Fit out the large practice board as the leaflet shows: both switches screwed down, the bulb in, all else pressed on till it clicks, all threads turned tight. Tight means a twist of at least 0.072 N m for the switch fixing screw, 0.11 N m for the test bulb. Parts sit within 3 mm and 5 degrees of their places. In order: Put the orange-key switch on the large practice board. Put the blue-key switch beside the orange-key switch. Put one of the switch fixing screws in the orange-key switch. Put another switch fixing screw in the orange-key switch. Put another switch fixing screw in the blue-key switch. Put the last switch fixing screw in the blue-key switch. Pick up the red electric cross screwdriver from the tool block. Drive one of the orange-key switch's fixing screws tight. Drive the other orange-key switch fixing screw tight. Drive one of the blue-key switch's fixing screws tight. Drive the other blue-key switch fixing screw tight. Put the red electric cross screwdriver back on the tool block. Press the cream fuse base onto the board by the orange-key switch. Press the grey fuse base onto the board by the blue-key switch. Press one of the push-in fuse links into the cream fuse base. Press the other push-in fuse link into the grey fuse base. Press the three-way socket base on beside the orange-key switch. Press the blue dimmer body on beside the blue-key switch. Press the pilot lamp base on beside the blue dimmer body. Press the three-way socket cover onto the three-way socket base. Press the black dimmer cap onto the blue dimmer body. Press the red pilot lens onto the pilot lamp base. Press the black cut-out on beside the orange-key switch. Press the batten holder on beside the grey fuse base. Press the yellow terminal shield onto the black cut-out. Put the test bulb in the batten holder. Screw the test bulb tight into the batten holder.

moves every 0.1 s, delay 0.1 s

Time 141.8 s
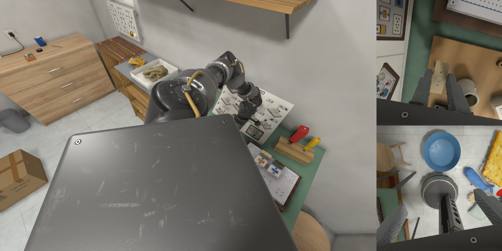C552 R583573146500600500450500413110e549503095 L583689385501600500430501429024e539576379 E580552

L545489450
L546490450e540498470
L544490451
L544490451500501500500
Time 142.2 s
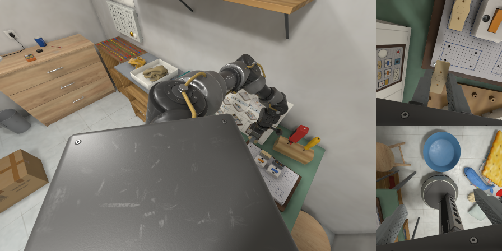C552 R583573146499600500450500413110e548503095 L601683364500600500429500429024e553575370 E580552

L544490450
L543492451
L540500456
L534509462
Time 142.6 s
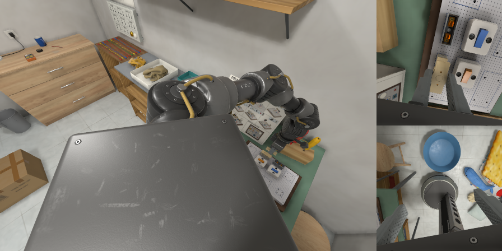C552 R583573146500600500450500413110e549503095 L620679344500600500429500430024e570575352 E580552

L522516476500501499500
L510517490
L501512499
hold
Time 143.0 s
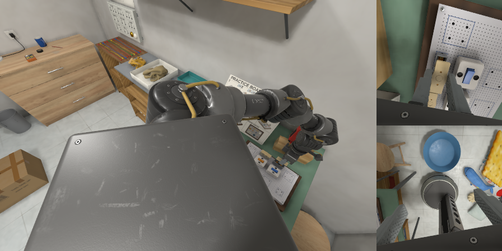C552 R583573146499600500450500413110e548503095 L629685333500600500428500430024e577582335 E580552

hold
hold
hold
L500502500
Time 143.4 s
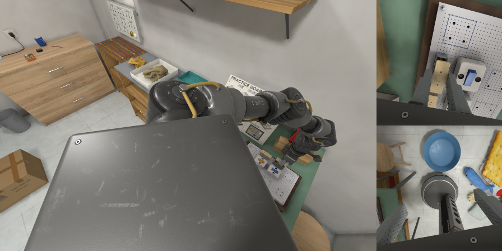C552 R583573146500600500450500413110e549503095 L630686332500600500428500430024e578582334 E580552

L500505501
L499506501
L500506500
L500505500
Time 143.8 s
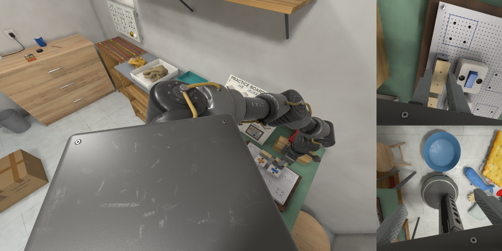C552 R583573146499600500450500413110e549503095 L629687333500600500428500430024e578584333 E580552

L500505500
L500505501
L500505500
L500505500500499500500
